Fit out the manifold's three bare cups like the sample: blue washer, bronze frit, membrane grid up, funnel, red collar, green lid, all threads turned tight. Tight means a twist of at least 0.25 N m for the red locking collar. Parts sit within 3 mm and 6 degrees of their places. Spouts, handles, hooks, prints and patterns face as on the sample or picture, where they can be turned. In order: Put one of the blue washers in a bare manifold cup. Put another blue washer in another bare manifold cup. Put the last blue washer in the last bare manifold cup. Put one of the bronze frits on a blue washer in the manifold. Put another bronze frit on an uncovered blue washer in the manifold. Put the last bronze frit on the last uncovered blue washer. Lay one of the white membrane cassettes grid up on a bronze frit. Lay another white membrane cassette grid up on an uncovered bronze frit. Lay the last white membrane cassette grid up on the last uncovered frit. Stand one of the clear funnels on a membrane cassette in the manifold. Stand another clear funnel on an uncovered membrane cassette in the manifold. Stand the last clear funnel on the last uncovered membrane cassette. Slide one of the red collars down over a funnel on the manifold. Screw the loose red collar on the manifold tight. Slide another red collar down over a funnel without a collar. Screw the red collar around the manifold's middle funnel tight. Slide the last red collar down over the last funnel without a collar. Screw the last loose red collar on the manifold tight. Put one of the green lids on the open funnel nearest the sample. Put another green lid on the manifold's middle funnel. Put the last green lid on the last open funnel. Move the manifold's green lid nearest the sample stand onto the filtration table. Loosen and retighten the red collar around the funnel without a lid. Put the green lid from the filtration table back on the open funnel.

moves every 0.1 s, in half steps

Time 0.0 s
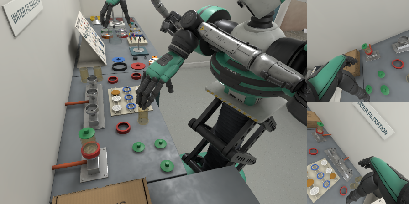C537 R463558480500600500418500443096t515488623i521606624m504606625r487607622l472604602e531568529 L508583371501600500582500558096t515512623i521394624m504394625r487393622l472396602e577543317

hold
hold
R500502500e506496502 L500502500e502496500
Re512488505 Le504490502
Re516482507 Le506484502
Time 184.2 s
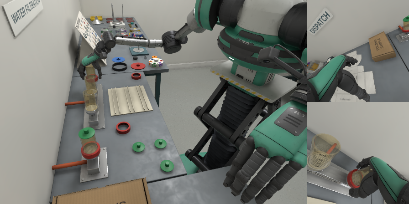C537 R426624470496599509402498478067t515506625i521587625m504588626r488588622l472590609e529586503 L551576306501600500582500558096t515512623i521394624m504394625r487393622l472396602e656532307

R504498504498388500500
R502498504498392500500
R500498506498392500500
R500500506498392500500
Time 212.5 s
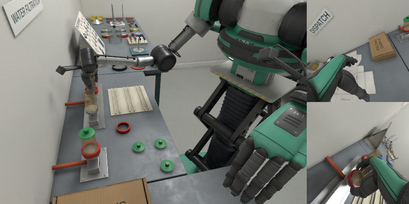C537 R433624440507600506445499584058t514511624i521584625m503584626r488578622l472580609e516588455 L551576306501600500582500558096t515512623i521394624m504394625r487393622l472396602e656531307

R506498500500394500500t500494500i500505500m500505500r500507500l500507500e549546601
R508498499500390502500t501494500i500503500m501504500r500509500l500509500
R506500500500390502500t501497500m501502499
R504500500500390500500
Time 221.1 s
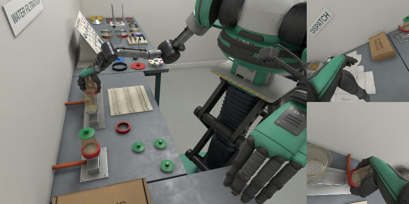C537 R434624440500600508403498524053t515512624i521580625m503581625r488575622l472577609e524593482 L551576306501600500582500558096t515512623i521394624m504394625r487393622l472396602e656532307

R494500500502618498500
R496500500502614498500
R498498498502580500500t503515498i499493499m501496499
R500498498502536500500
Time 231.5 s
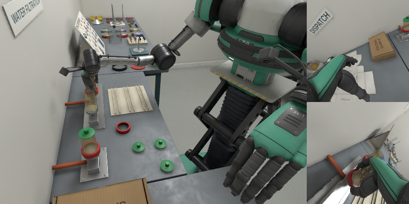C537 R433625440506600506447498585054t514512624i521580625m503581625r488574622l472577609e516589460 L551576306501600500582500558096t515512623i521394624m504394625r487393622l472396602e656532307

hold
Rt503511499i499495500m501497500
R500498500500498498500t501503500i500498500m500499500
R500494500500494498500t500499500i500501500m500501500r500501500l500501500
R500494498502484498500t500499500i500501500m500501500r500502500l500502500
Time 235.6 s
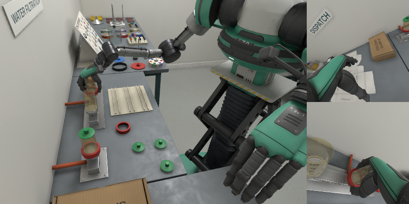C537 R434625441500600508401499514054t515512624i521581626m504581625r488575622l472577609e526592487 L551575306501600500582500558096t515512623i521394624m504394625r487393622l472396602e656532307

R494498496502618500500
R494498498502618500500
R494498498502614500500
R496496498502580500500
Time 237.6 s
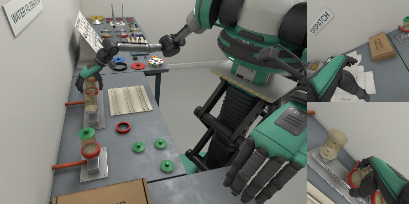C537 R434624440494600507412498452066t515506625i521587626m503587625r488588622l472588609e526588496 L551576306501600500582500558096t515512623i521394624m504394625r487393622l472396602e656532307

R502498504498394500500
R502498506498396500500
R500498506498396500500
R498502506498394498500
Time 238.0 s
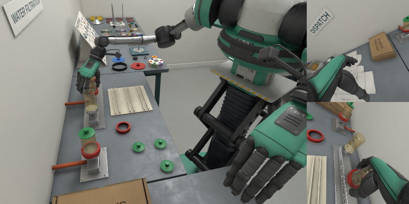C537 R435624441491600502467498406066t515506625i521587626m503587625r488588622l472588609e520579502 L551575306501600500582500558096t515512623i521394624m504394625r487393622l472396602e656532307

R498502504498400498500
R498500502496436500500
R500500500498474500500
hold
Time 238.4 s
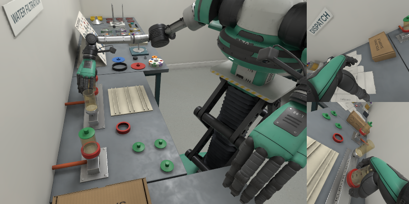C537 R434625441491600497505497400066t515506625i521587626m503587625r488588622l472588609e512576495 L551576306501600500582500558096t515512623i521394624m504394625r487393622l472396602e656532307

hold
hold
hold
Rt500505500i500496500m501494500r500495500l500497500
Rt500511500i500491500m501489500r500490500l500491500
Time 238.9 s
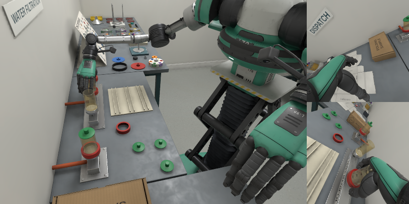C537 R434625441491600497504497400064t515507625i521586626m504586625r488587622l472587610e512576494 L551576306501600500582500558096t515512623i521394624m504394625r487393622l472396602e656532307

R500500500500502500500t500511500i500490500m500489500r500489499l500492499
Rt500499500i500496500m499500500r500495499l500495498
R500500500500506500500t500505499i500499499m500499499r500498500
R500500500500516500500t501515498i500495499m501496499
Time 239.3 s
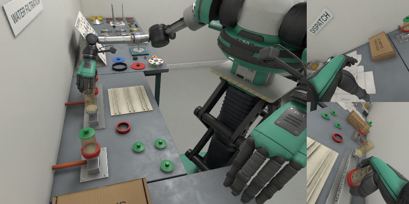C537 R434625441491600497503497400056t515510625i521581626m504581625r488577621l473578609e512576495 L551576306501600500582500558096t515512623i521394624m504394625r487393622l472396602e656532307

R500500500500546500500t502525496i499490498m501493498r500499500
R502500498500578500500t502525496i499488499e547520543
R502500496500596500500t502526496i499486499m500490499r500498500l500498500
R500500494500600500500t502525496r500497500
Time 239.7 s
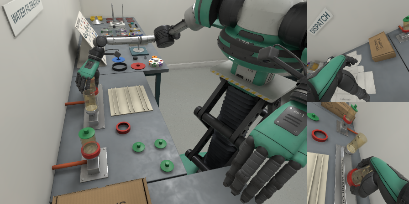C537 R434625441491600502458498409053t514514624i521581625m504582625r488576621l473578609e520579502 L551575306501600500582500558096t515512623i521394624m504394625r487393622l472396602e656531307

R498500494500600500500i499485498m500489498r500498500e534528502
R498500494500600500500
R498500496500600500500
R496500496500600500500
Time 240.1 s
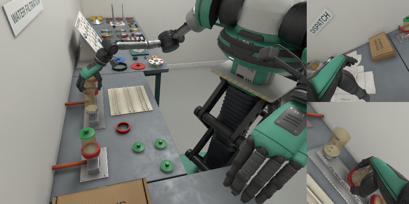C537 R434625440495600506410498457052t514513624i521580625m503581625r488574621l473577609e525586499 L551575306501600500582500558096t515512623i521394624m504394625r487393622l472396602e656531307

R496500498500600500500
R496500498502600500500
R494500498502602500500
R494498500502600500500
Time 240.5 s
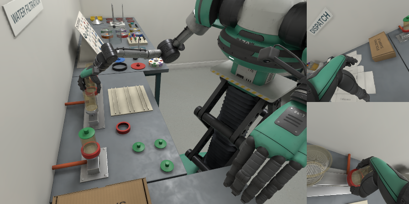C537 R434625440500600508403498525052t514513624i521580625m503580625r488574621l473577609e524592483 L551576306501600500582500558096t515512623i521394624m504394625r487393622l472396602e656531307

R496498500502592498500
R496500500502584498500t504526495i499487498
R496500502502578498500t508526495
R498500504502572500500
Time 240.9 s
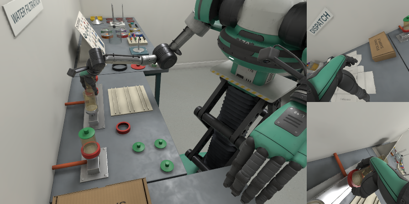C537 R433625440505600507434498575052t508513624i522579625m504580625r488574621l473577609e518590465 L551576306501600500582500558096t515512623i521394624m504394625r487393622l472396602e656531307

R500500504500564500500t513527495
R498498502500554500500
R498498500500536498500t517527495
R498500500
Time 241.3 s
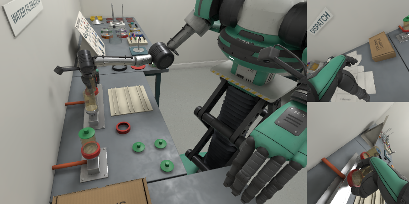C537 R433625440507600505465498593052t512513624i523579625m504581625r488574621l473577609e513585455 L551576306501600500582500558096t515512623i521394624m504394625r487393622l472396602e656531307

hold
Rt511526495i497488498r500497500
Rt507520497i498491499m501492499r500498500
Rt502507500i499497500m500497500r500499500
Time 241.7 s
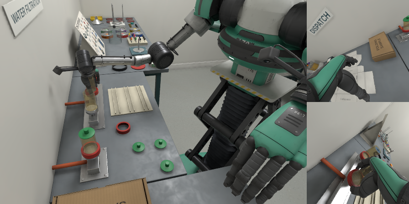C537 R433625440508600505466498594052t514513624i522580625m504581625r488573622l473577609e513585455 L551576306501600500582500558096t515512623i521394624m504394625r487393622l472396602e656531307

Rt499500500i501500500m500501500r500502500l500501500
Rt499499500i500501500m500501500r500503500l500502500
Rt500499500i500502500m500502500r500504500l500503500
Rt501498500i500503500m500503500r500503500l500503500
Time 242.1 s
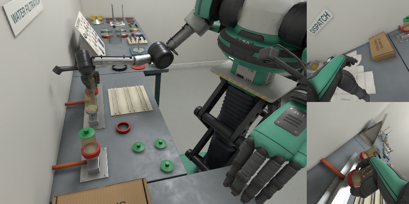C537 R433625440508600505466498594057t513510624i523581625m504583626r488576622l473579609e513584455 L551576306501600500582500558096t515512623i521394624m504394625r487393622l472396602e656531307

Rt501494500i500506500m500505500r500507500l500507500
Rt502493500i499506500m500506500r500512500l501509500
Rt501496500m500503500r500510500
Rt501499500i499502500
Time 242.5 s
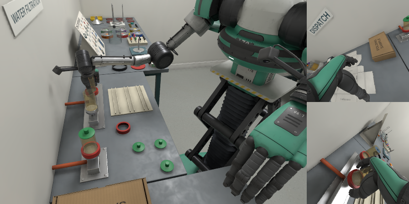C537 R433625440508600505467498594069t514504624i522588625m503589626r487587622l473588609e513584454 L551576306501600500582500558096t515512623i521394624m504394625r487393622l472396602e656531307

hold
Rt501501500
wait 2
R500488500t500498500i499502500m501502500r500502500l500501500
R500474500500496500500
R500450500500480502500
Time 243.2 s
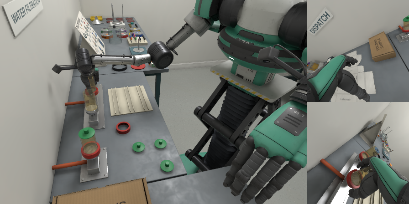C537 R433623440508600505466498594071t515504624i521590625m504590626r487590622l473590609e513584455 L551576306501600500582500558096t515512623i521394624m504394625r487393622l472396602e656531307

R502430500500462500500l499502500
R504410500500444500500l499502499e501510554
R508402495500436500500l499502499e500504558
R528420474502432500500e509510552
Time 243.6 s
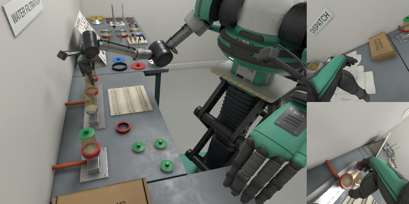C537 R433606440505600507436498577072t515503624i521590625m504590626r487590622l473589609e513586464 L551576306501600500582500558096t515512623i521394624m504394625r487393622l472396602e656532307

R551444451502430500500
R570474431500430500500
R575490425500432500500
R577502423500432498500
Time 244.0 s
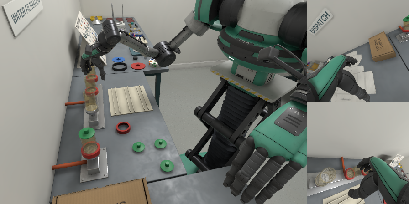C537 R446598428500600509407497538072t515503624i521590625m504590626r487591622l473589609e519591471 L551576306501600500582500558096t515512623i521394624m504394625r487393622l472396602e656531307

R577506423500432498500
R577514423500432498500
R575522425500432498500e526514528
R572538429500430498500
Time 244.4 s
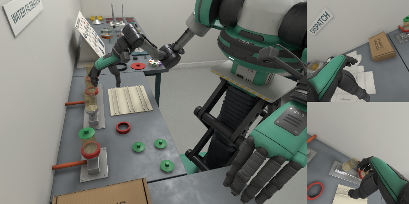C537 R461601413496599509401497490072t515503624i521590625m504590626r487591622l473589609e524594476 L551576306501600500582500558096t515512623i521394624m504394625r487393622l472396602e656531307

R564552436498430498500
R553572447498432498500
R541586457498434498500
R528594470498436498500
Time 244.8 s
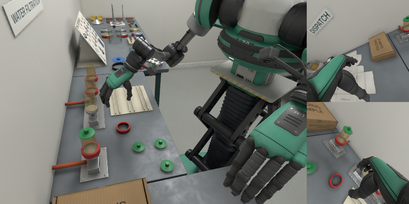C537 R473614402493600507417498445072t515503624i521590625m504590626r487591622l473589609e530596484 L551576306501600500582500558096t515512623i521394624m504394625r487393622l472396602e656532307

R517592483498440500500
R506576494498454500500
R500554500498470500500
R498528500498484498500
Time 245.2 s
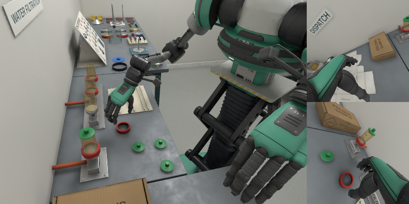C537 R475629399491600504440497420072t515503624i521590625m504590626r487591622l473589609e532594491 L551575306501600500582500558096t515512623i521394624m504394625r487393622l472396602e656532307

hold
R500502500500500500500
hold
hold
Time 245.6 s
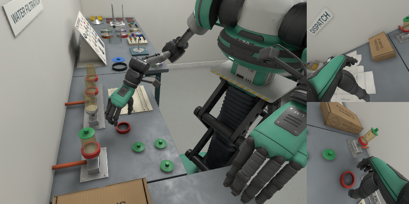C537 R475630399491600503442498419072t515503624i521590625m504590626r487591622l473589609e532594492 L551576306501600500582500558096t515512623i521394624m504394625r487393622l472396602e656532307

R500518500
R500536498500500498500
R502546498
R500540498
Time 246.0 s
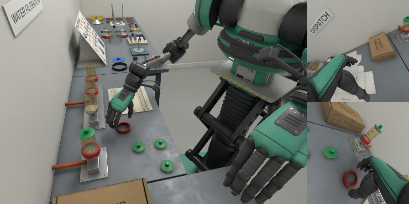C537 R475636399492600503442498419072t515503624i521590625m504590626r487591622l473589609e533595491 L551576306501600500582500558096t515512623i521394624m504394625r487393622l472396602e656532307

R500534500
R500526500
R502518500
R500510500
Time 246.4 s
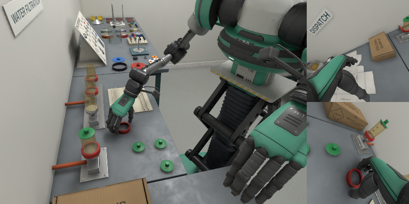C537 R476642399492600503442498419072t515503624i521590625m504590626r487591622l473589609e534596491 L551576306501600500582500558096t515512623i521394624m504394625r487393622l472396602e656532307

R500504500
hold
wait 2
Rt500506500i500495500m500495500r500494500l500497500
Rt500511500i500489500m500489500r500489500l500497500
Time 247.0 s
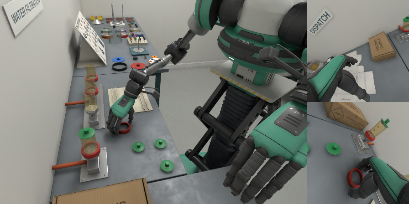C537 R476642399492600503442498419070t515504624i521589625m504589626r487589622l473587610e534596491 L551576306501600500582500558096t515512623i521394624m504394625r487393622l472396602e656532307

Rt500504500i500498500m500499500r500495500l499499500
Ri501500500m500499500l499505499
Rt500499500i501500500m500496500r500498500l499503498
Rt500504500i500496500m500496500l499498498
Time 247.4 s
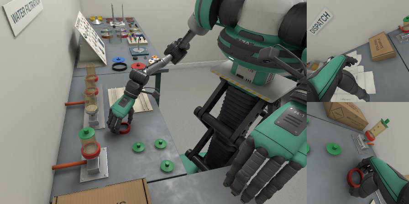C537 R476642399492600503442498419061t515509624i521585625m504584626r487583622l473586610e534596491 L551576306501600500582500558096t515512623i521394624m504394625r487393622l472396602e656532307

Rt500509500i500494500m500497500
Rt500501500i500496500m500498500l500502499
Rt500502500i500499500m500498499r500496500l500499499
Rt500507500i500497500m500496499l500496500
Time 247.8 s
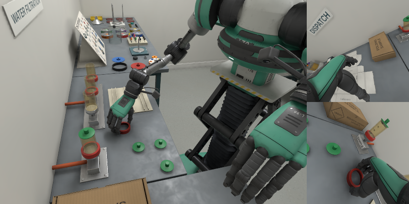C537 R476642399492600503442498419056t515510624i521582626m504581626r487580622l473584609e534596491 L551576306501600500582500558096t515512623i521394624m504394625r487393622l472396602e656532307

Rt501510499m500497499
Ri500496499r500498500l500497500
Ri499495499m500496499
hold
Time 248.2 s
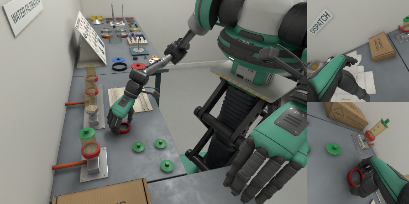C537 R476642399492600503442498419055t515512624i521582625m504581625r488576622l473578609e534596491 L551576306501600500582500558096t515512623i521394624m504394625r487393622l472396602e656532307

Rr500499500
R500494500
R500484502
R498462502500496500500
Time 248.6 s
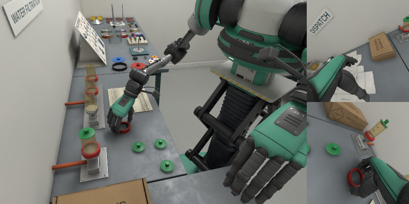C537 R476641399492600503442498419055t515512624i521582625m504581625r488575622l473578609e534595491 L551576306501600500582500558096t515512623i521394624m504394625r487393622l472396602e656532307

R496440502500486500500
R488420505500478500500
R479408513500472500500
R467402520500470500500
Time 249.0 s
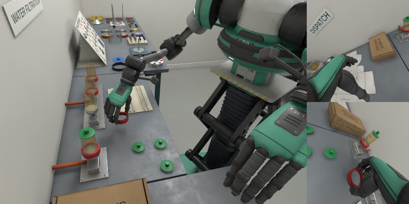C537 R473627400491600502453498412055t515512624i521582625m504581625r488575622l473578609e527590494 L551576306501600500582500558096t515512623i521394624m504394625r487393622l472396602e656532307

R457404523500468500500t499509500i500495500m500496500
R448408527500468498500
R442414530500468498500
R436418534500468500500
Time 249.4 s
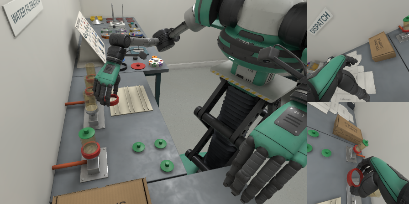C537 R463608405491600500474498403055t515512625i521581625m504581625r488575622l473578609e517580496 L551576306501600500582500558096t515512623i521394624m504394625r487393622l472396602e656532307

R432422536498470500500
R430440539498470500500
R430468537500472500500
R444498530500476500500
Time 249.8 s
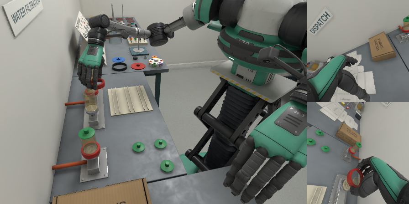C537 R449596412491600498495497400055t514512625i521581625m504581626r488575622l473578609e509573492 L551576306501600500582500558096t515512623i521394624m504394625r487393622l472396602e656532307

R469522516500482500500
R490528505500488500500
hold
hold
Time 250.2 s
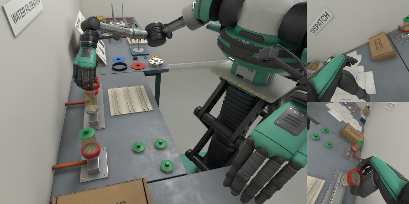C537 R445600414492600497505497400055t514512625i521581625m504581626r488575622l473578609e507573490 L551576306501600500582500558096t515512623i521394624m504394625r487393622l472396602e656532307

hold
hold
R494508494495500512500
R489516487487500523500
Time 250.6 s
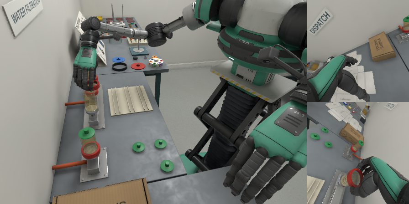C537 R444600414489599496505496400055t514512625i521581625m504581626r488575622l473578609e508573490 L551576306501600500582500558096t515512623i521394624m504394625r487393622l472396602e656531307

R491526489480500527500
R495528492478500525500
R498524496485500517500
R496514496
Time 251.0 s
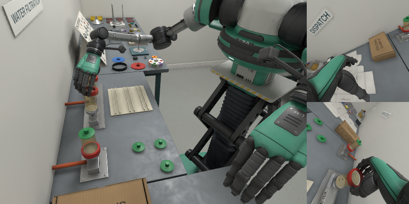C537 R442605412473595483506484401055t514512625i521581625m504581626r488575622l473578609e514579494 L551575306501600500582500558096t515512623i521394624m504394625r487393622l472396602e656532307

R494508494500500500500
R496506494504500496500
R496504494511500489500
R494504496517500483500
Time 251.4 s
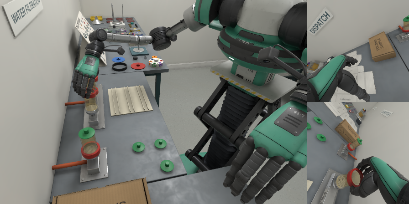C537 R441607411476596486506487401055t514512625i521581625m504581626r488575622l473578609e513578492 L551576306501600500582500558096t515512623i521394624m504394625r487393622l472396602e656532307

R496504496519500481500
R498506498519502481500
R498514498515502487500
R500524500509500491500t501509499
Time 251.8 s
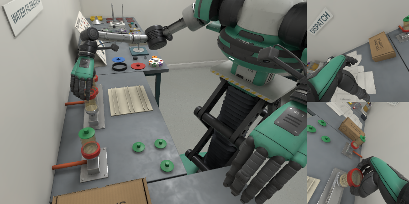C537 R441609410488599498504499400055t514512625i521581625m504581626r488575622l473578609e507575485 L551576306501600500582500558096t515512623i521394624m504394625r487393622l472396602e656531307

R502538502
R500548502
R500550500498500498500
R500542500496500496500
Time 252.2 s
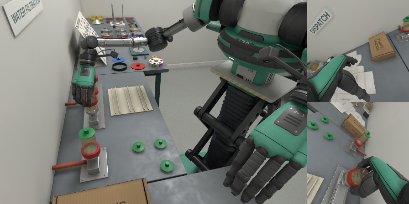C537 R441618411490600500505500400055t515512624i521581625m504581626r488575622l473578609e508577484 L551576306501600500582500558096t515512623i521394624m504394625r487393622l472396602e656532307

R498532500
R500524500498500498500
R500516500
R500512502
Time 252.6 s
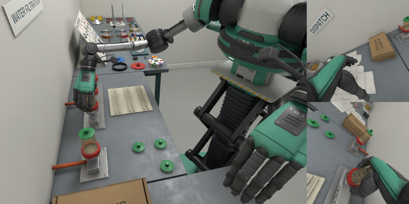C537 R441624410492600498505498400055t515512624i521581625m504581626r488575622l473578609e509579483 L551576306501600500582500558096t515512623i521394624m504394625r487393622l472396602e656532307

R500506500
hold
hold
R500502500500506500500t500510499i500494500
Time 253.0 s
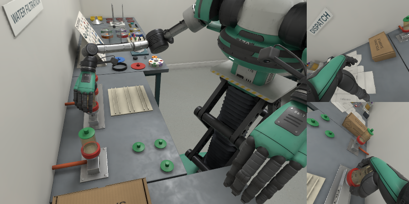C537 R442624410492600498504498400054t515512624i521582625m504581625r488575622l473578609e509579483 L551576306501600500582500558096t515512623i521394624m504394625r487393622l472396602e656532307

R500502500500518500500t500514498i500492499m500495499
R500502500500554500500t500515498
R500502498500590500500t501516498i499491499m500494499r500499500l500499500
R502502496500610502500e540532524
